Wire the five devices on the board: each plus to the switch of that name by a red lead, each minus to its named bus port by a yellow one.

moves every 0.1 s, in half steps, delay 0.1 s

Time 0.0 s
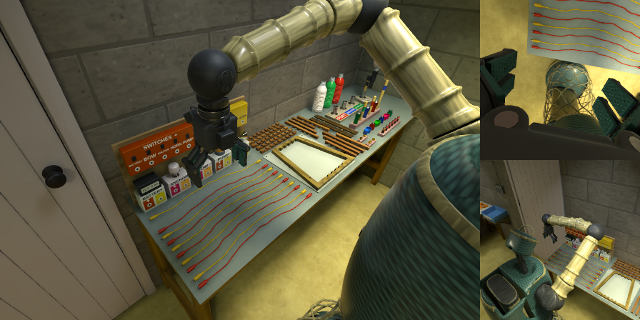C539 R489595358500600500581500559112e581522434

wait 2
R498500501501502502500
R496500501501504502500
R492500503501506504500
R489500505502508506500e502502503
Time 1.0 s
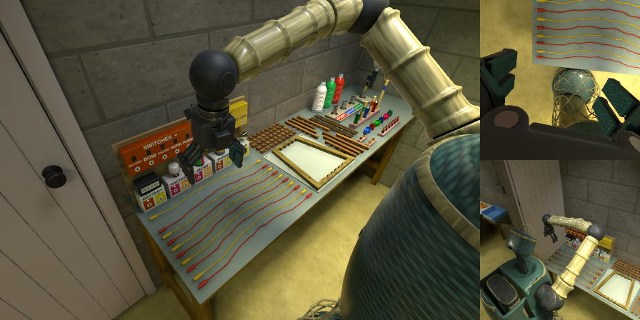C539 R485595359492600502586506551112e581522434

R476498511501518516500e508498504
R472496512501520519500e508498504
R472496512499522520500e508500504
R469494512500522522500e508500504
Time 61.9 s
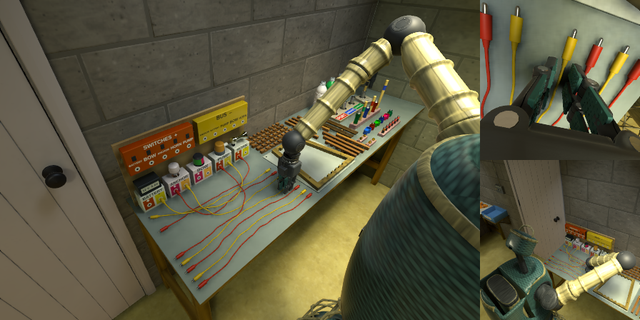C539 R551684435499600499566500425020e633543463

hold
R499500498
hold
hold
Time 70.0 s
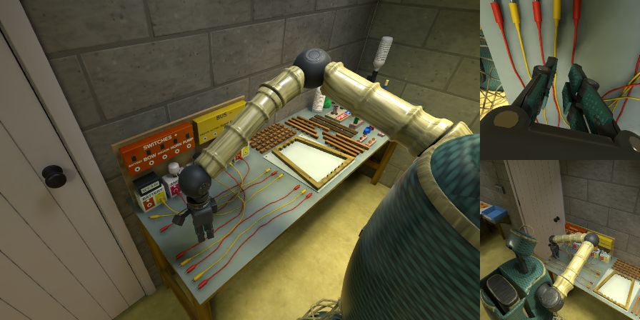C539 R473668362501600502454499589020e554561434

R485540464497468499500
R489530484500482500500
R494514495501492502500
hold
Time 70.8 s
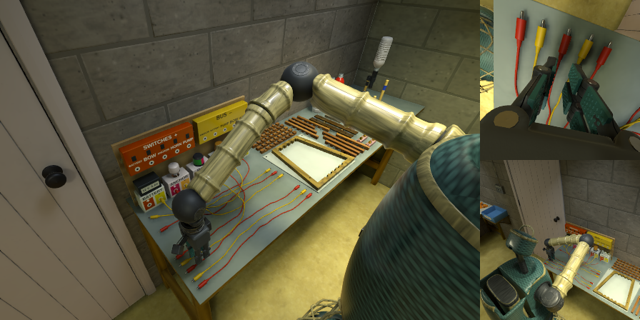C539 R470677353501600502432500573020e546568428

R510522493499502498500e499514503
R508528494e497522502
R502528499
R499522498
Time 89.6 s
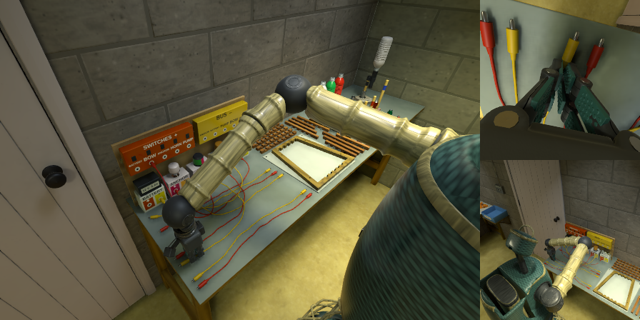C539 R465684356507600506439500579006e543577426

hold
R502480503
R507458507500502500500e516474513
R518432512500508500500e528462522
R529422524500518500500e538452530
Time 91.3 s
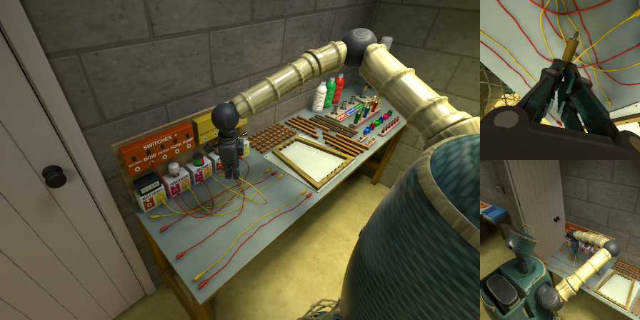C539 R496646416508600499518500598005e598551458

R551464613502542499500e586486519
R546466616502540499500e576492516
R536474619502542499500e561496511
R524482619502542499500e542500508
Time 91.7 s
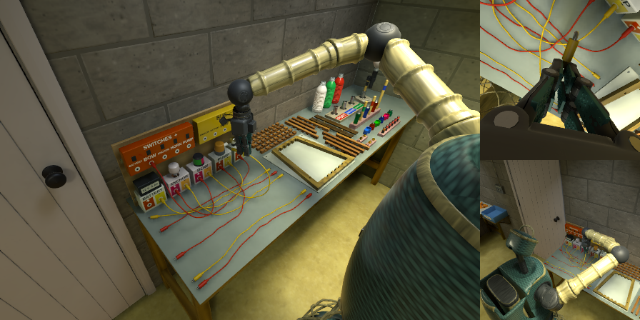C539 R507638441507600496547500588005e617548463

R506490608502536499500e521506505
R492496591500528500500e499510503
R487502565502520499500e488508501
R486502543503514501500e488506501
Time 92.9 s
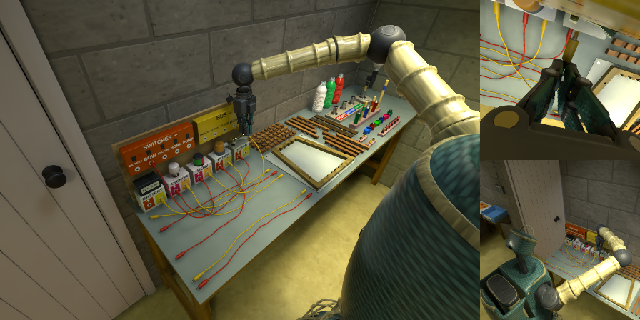C539 R507636471505600494574500568005e621550465

R485498513
R486500512
R489498512
R487498514
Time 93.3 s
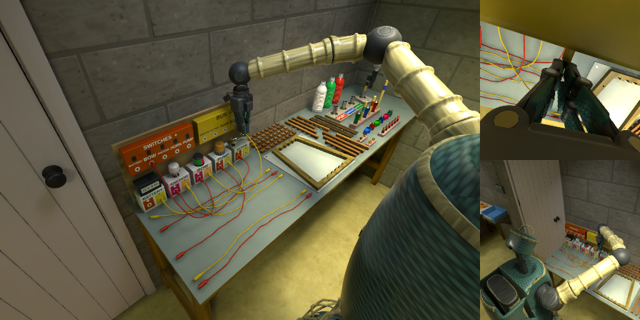C539 R505635473506600494574500567006e618551464

R484500519
R479500522
R484500519e491508501
hold
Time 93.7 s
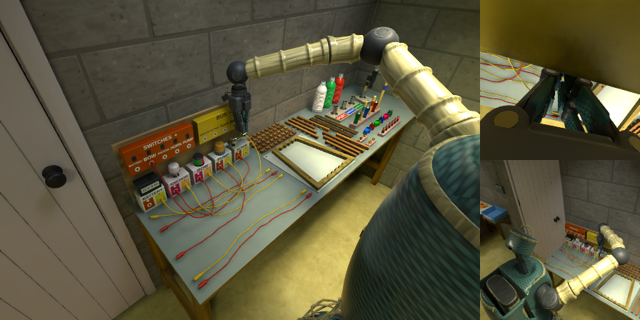C539 R503635475507599493574500567006e615552464

hold
R485500513
R486500512
hold
R493500505
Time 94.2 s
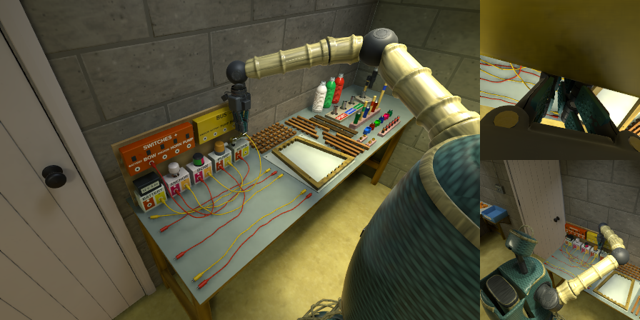C539 R503635475507599493574500567006e615552464

R501498497
R502498496
R501498494501500502500
R499498496
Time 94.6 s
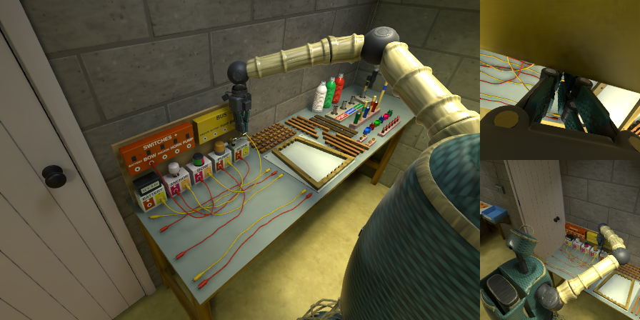C539 R503635475505600494574500567006e617551464

hold
R499498498500500500500
hold
hold
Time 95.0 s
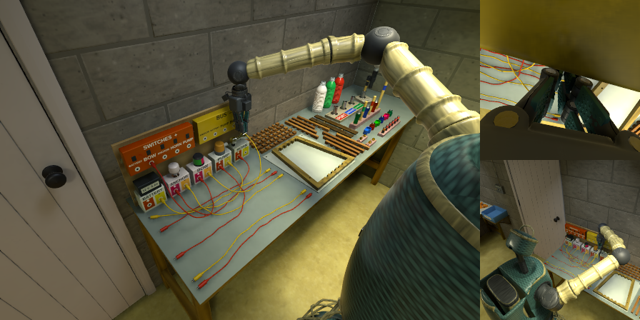C539 R503635475505600495574500567006e616551464

hold
R502498499500500500514
hold
hold
hold
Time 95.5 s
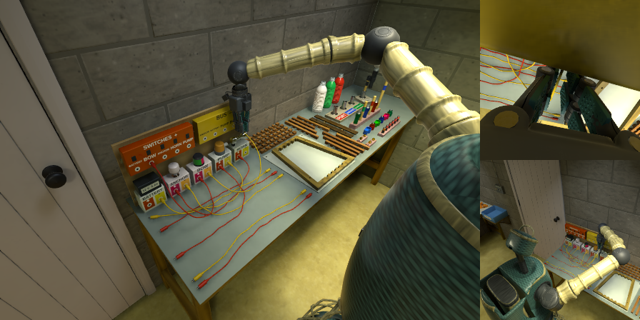C539 R503635475505600494574500567020e617551464

hold
R506484491
R515466480
R535464459500492500500e540476499
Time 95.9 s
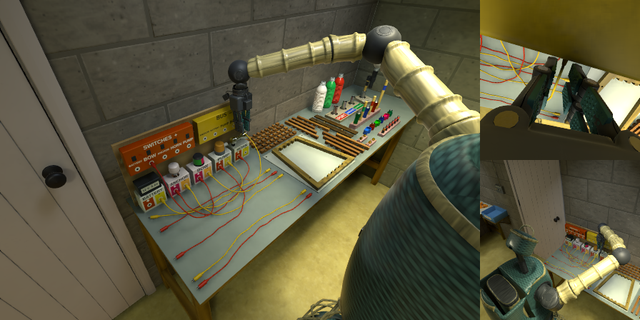C539 R504633474505600494574500567020e617550464

R551480436500480500500e553484503
R534508411500468500500e530492501
R502532390499458498500e489500498
R469544381499454498500e448508495
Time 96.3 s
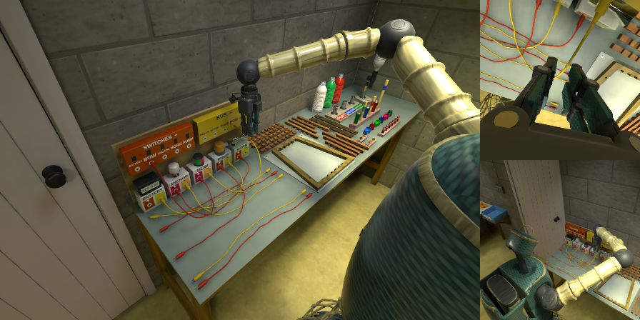C539 R512631458506600496561500579020e626546464

R447540381499454498500e426512491
R441536383497456499500e412512485
R438534385497458499500e407514481
R435536384500458500500e402520478
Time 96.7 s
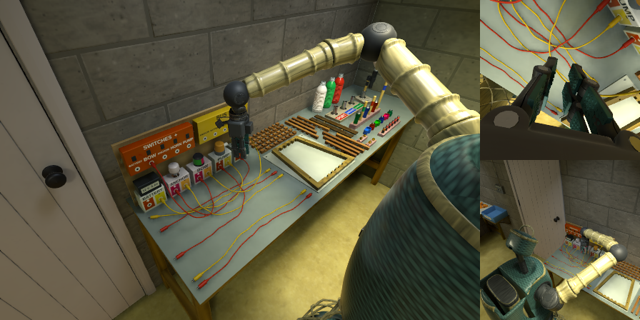C539 R501640433508600498532500595020e611548462

R433536386500458500500e400520472
R435536384498456501500e399520465
R435534384498456501500e400522460
R435534384498458501500e399526455
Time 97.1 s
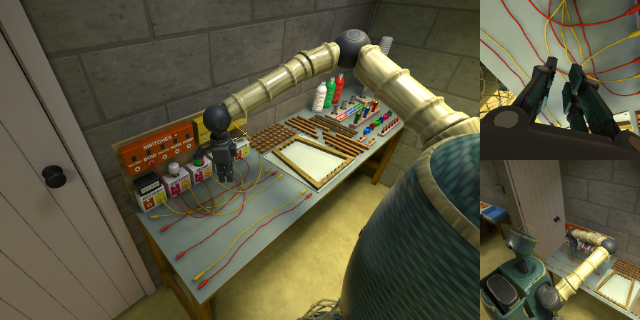C539 R487648408509600500500500600020e589552455

R435536384500458500500e400528450
R436534386500458500500e401530444
R436536386498458501500e406532441
R432540391499458503500e407536435
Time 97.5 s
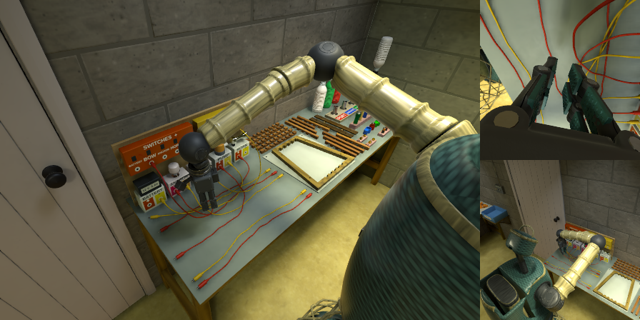C539 R474656383509600503468500595020e567558444

R430546398499456503500e409544431
R441560429500460500500e428552445
R462576466500468500500e452556465
R479570490499476503500e474546484
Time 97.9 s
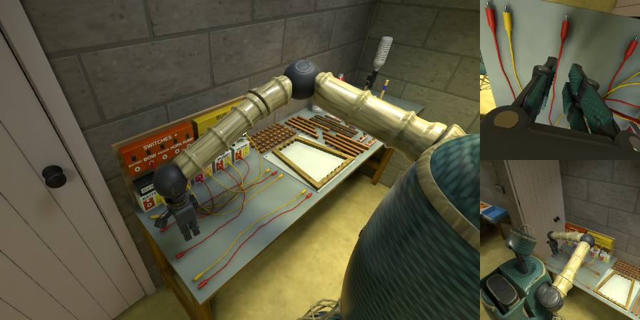C539 R460667364508599506441500581020e548567430

R490550500499484503500e489532495
R497526499499492503500
R500510500
R501502502500500500500
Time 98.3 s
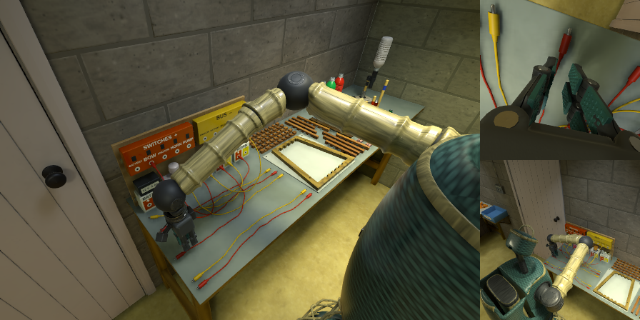C539 R458677363506600506433500574020e544575427

hold
R501500502
R504508499
R507518495
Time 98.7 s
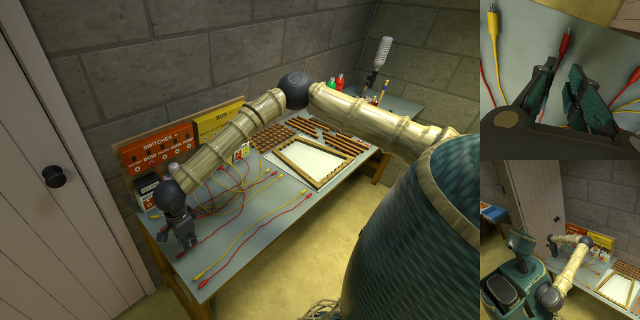C539 R459677364507600506433500574020e544575427

R507526495500502500500
R503528498e498518501
R502524499e498518501
R500518500e496512498
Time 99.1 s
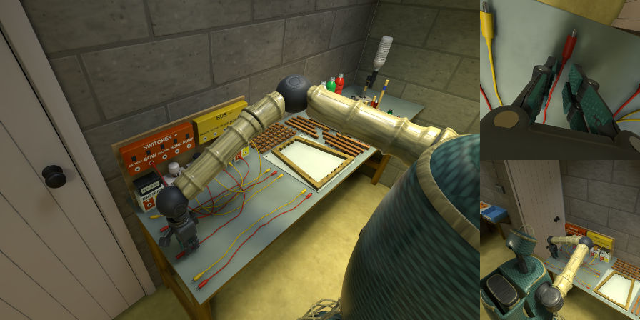C539 R460683363507600506434500575020e543577427

R500510500e500504500
Re500500500
hold
R499504498500500500490
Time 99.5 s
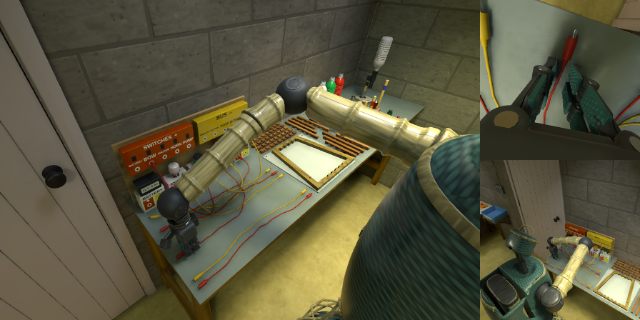C539 R460684363506600506434500575020e543578427

R499504498500500500490
R500504500502500499480
hold
hold
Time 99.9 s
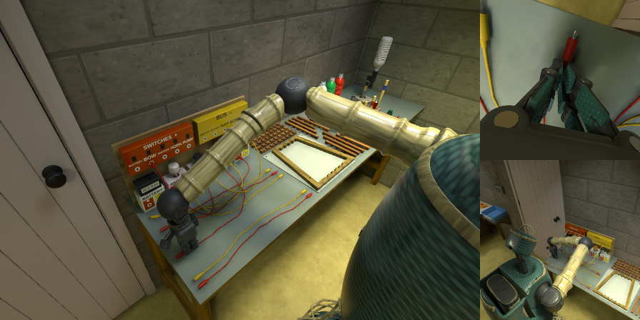C539 R459684363506600506434500575006e543578427

hold
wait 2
R505480504
R507456507500502500500e512480511
R506428505500512500500e519464514
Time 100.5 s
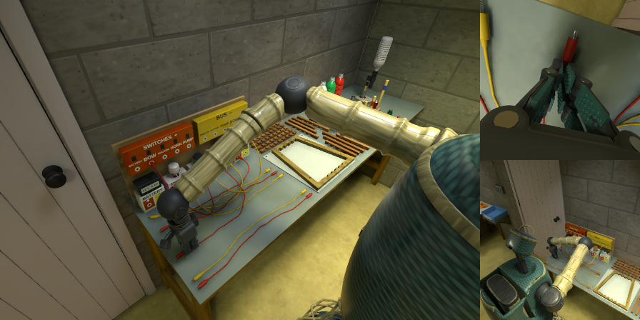C539 R460683363507600506434500575005e543577427

R507412507499524498500e523448513
R510404525499544498500e531438517
R512408545500562500500e540444526
R514420573500570500500e551450535
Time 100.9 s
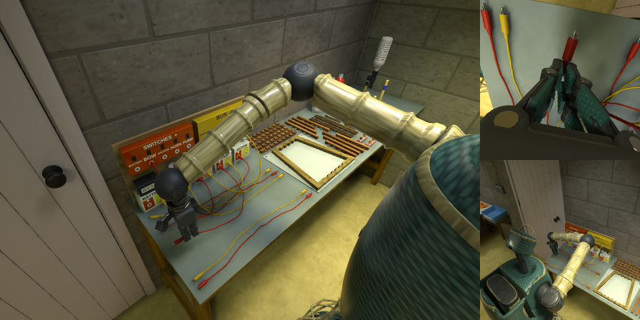C539 R462665366507600505449500586005e549567430

R514432595499570498500e560456541
R517440605499570498500e563460542
R516444608500570500500e563462539
R516444611502570499500e563464535
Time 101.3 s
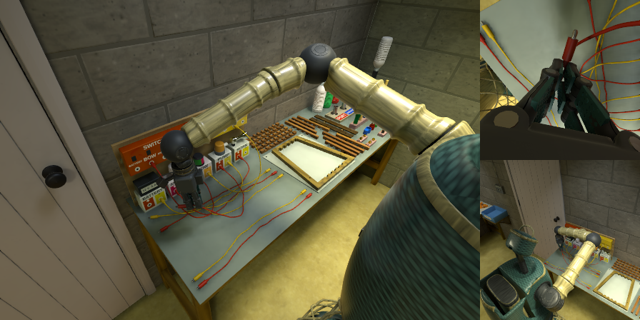C539 R465650384509600500499500600005e561557439

R515446614502568499500e560468531
R507454616502566499500e551476525
R500464616500562500500e541486520
R491478603500550500500e525498515
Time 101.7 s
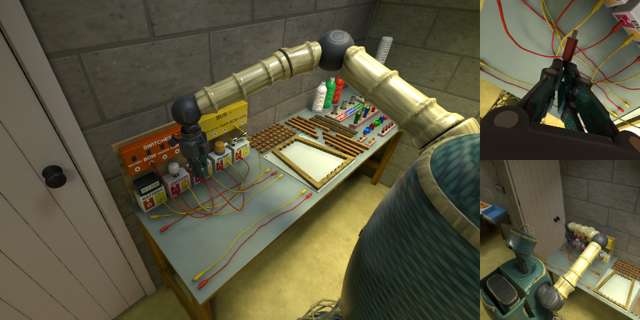C539 R467638409508600496548500587005e574550446

R487490587502536499500e510502508
R485498563502524499500e499506503
R487500541501514502500
R494502519501506502500
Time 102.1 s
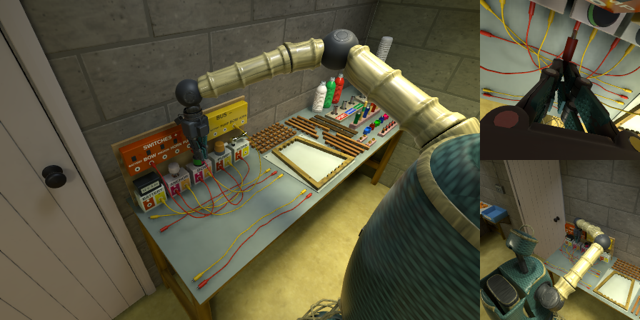C539 R465635428507600493572500569005e577551448

hold
R500500500
hold
R499500498
